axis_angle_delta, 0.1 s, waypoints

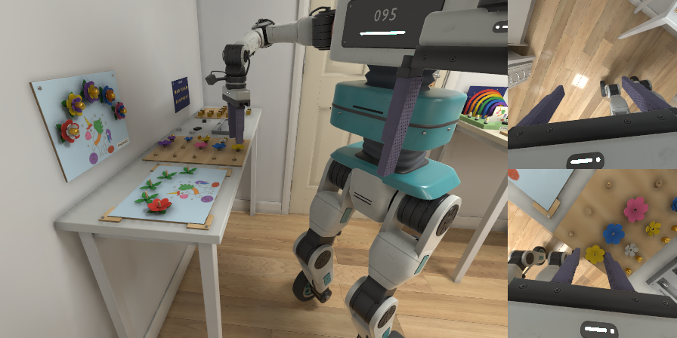R 296 -367 64, 1 0 -100, -11 -99 0, 53. L 385 275 217, 0 0 -100, 0 -100 0, 128. Base. Camera 686 353 352, -49 -75 -45, -84 54 2

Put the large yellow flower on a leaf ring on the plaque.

right position: -1.1 -0.7 -1.5; rotation: -0.17 0.86 0.49 0.4
left position: 0.1 0.0 0.0; rotation: 0.93 -0.37 -0.08 0.1
